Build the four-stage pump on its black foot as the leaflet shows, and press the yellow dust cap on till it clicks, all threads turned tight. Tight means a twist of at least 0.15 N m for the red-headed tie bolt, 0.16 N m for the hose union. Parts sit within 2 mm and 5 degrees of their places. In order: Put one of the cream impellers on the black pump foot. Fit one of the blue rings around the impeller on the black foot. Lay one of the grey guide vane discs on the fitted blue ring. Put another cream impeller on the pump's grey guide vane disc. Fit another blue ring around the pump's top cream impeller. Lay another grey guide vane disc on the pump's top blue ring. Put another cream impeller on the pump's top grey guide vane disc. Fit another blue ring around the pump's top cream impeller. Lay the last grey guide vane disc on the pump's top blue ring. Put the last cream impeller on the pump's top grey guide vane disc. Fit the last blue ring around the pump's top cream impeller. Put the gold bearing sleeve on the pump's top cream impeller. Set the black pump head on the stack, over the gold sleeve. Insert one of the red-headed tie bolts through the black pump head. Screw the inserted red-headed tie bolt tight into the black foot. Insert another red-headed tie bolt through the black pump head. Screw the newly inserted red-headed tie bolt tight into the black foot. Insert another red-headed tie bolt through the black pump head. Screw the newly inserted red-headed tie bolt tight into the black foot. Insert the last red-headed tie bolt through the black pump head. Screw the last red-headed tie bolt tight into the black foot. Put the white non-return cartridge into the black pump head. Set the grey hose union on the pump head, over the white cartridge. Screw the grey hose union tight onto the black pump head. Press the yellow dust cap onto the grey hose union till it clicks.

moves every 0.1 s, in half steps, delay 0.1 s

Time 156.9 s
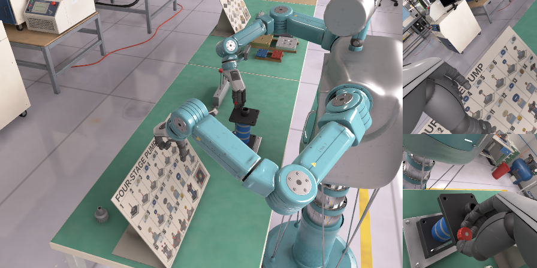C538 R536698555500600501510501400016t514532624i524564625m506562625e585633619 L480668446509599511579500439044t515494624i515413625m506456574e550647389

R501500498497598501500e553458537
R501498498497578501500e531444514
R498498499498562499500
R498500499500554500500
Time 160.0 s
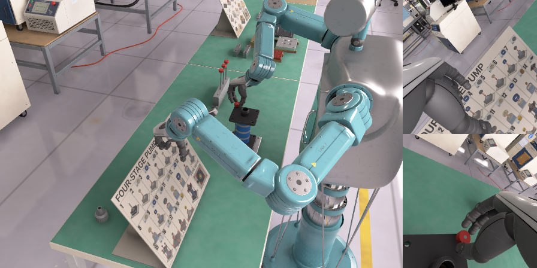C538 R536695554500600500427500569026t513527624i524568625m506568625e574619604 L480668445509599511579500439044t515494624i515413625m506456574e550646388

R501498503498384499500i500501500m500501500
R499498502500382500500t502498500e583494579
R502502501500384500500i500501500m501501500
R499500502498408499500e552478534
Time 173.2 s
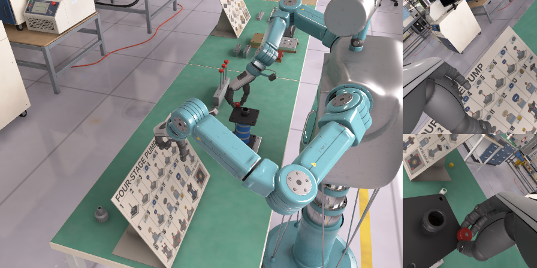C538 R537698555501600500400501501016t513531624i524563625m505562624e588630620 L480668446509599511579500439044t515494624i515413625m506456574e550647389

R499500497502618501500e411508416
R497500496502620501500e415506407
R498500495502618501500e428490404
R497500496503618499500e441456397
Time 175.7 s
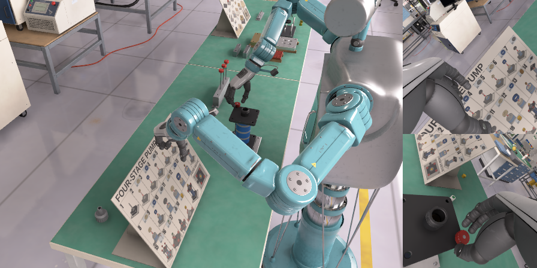C538 R537695554500600501412500453030t515524624i524570626m506569625e593613620 L480668445509599511579500439044t515494624i515413625m506456574e550647389

R500500500498462499500
R501500498498462499500m500501500e491452470
R499500502500464500500e487450464
R495498502502466501500e493486487
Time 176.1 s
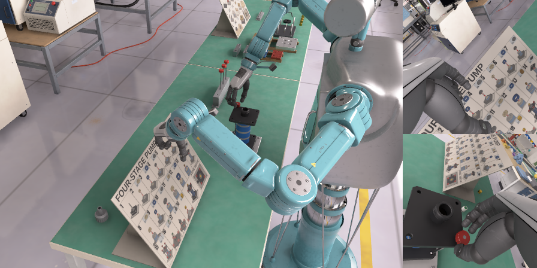C538 R537695554500600500428500431030t515524624i524570626m506569625e592604615 L480668445509599511579500439044t515494624i515413625m506456574e550647389

R496500500500466500500
R500502500500466500500
R503502504500466500500e510574537
R502500501500466500500
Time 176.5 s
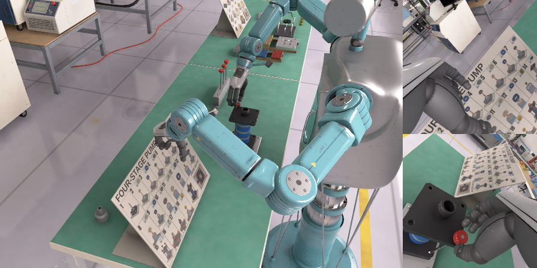C538 R536695555500600500447500415030t515524624i524570626m506570625e593615621 L480668446509599511579500439044t515494624i515413625m506456574e550647389

R502500501500466500500
R500500500500462500500
R499500502500440500500
R496500503500414500500
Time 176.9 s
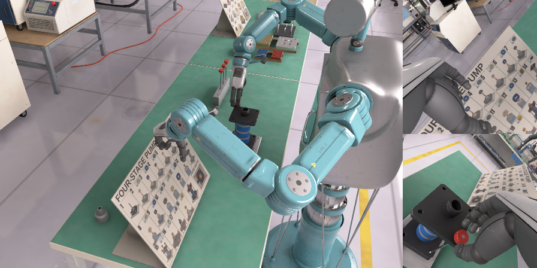C538 R536695555500600500478500402030t515524624i524570626m506570625e591626622 L480668445509599511579500439044t515494624i515413625m506456574e550647389

R497502501500396500500e441542458
R496502498500388500500
R496502495500384500500e422518421
R497504496502382501500
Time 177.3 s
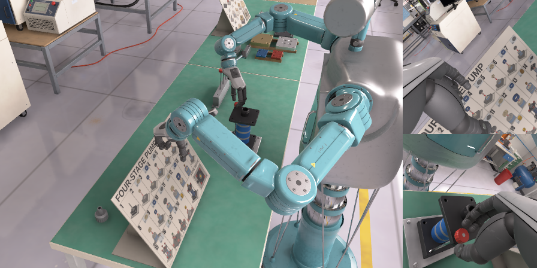C538 R536696555500600499555499417030t515524624i524570626m506570625e577633611 L480668445509599511579500439044t515494624i515413625m506456574e550647389

R499510497502380501500e436506411
R500514496502380501500e445500411
R500512496504412500500
R501506498504460500500
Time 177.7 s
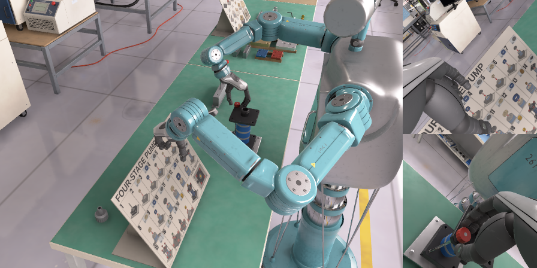C538 R536698554501600499598499481030t515524624i524570626m506570625e566634594 L479668445509599511579500439044t515494624i515413625m506456574e550647389

R501502503504490502500
hold
Ri500499500m500499500
Rt500504500i500494500m500495500
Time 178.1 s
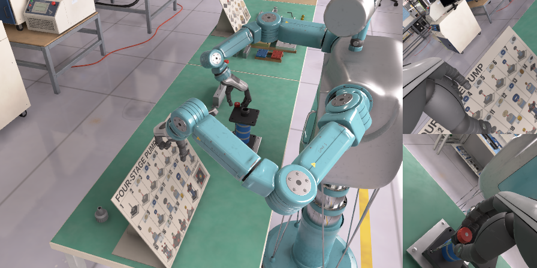C538 R536698554500600500599500486030t515524624i524570626m506570625e565634593 L480668445509599511579500439044t515494624i515413625m506456574e550647389

hold
Ri500494500m500495500
Rt500503501i500499500m500495500
Rt500503501
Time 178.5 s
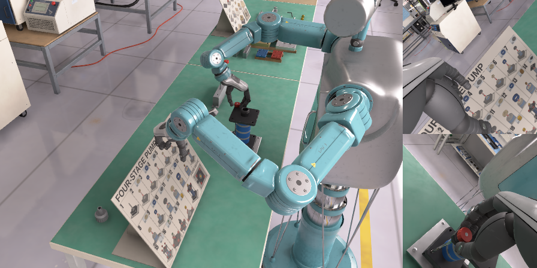C538 R536698554500600500599500486021t515528624i524565626m506564626e566634593 L480668445509599511579500439044t515494624i515413625m506456574e550647389

Rt500504500m500500499
Rt500503499i499495499m500497499
R500500500500502500500t501510497i499491498m500494498
R500500500500532500500t502515495i498488497m499490496
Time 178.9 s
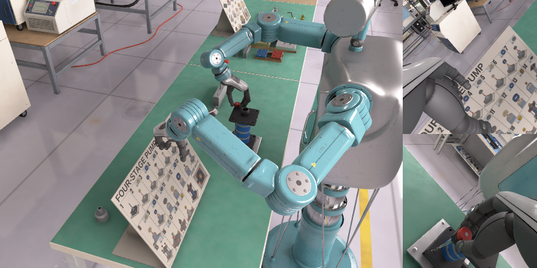C538 R536698554500600500599500485018t515530624i524564626m506563626e566634593 L480668445509599511579500439044t515494624i515413625m506456574e550647389

R499500502500576500500t502517495m499490496
R499500502500606500500t501511497i498492498m500494498e542500571
R499500502500618500500t502512496i498491497
R501500503499620502500t502514496i498490497m500494498e569490588
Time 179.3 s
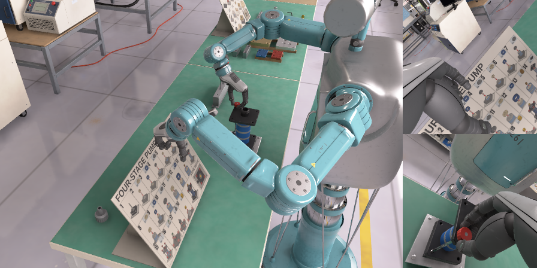C538 R536698554500600501567501426016t514531624i524564626m506561625e574634607 L480668445509599511579500439044t515494624i515413625m506456574e550647389

R501500503497620501500t503516495i498489497m500493497
R501500503498614499500e573472567
R502500501498608499500
R502500501499596502500
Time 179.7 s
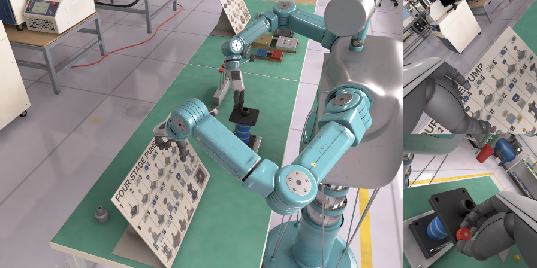C538 R536698555500600501489501401016t515531624i524563626m506561625e588629621 L480668445509599511579500439044t515494624i515413625m506456574e550647389

R502500501497574501500e529448513
R501500498498556499500
R501500498500550500500
R503500499500548500500e501448485
